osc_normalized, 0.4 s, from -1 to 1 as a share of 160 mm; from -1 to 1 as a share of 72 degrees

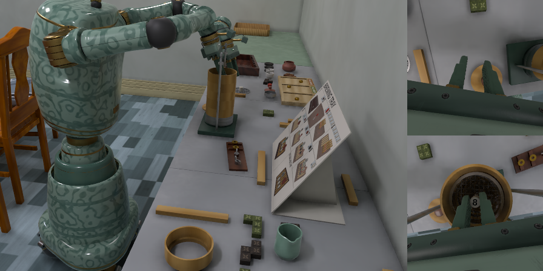R 569 43 220, 38 0 -92, -1 -100 0, 17. L 608 261 155, 36 -13 -92, -35 -94 -1, 28. Base. Camera 674 -1311 618, -11 89 -44, 99 14 4

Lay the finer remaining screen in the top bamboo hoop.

[-0.003, 0.001, 0.002, 0.000, 0.000, 0.000, 0.48, 0.000, 0.000, 0.000, 0.000, 0.000, 0.000, 0.50, 0.000, 0.000, 0.000]
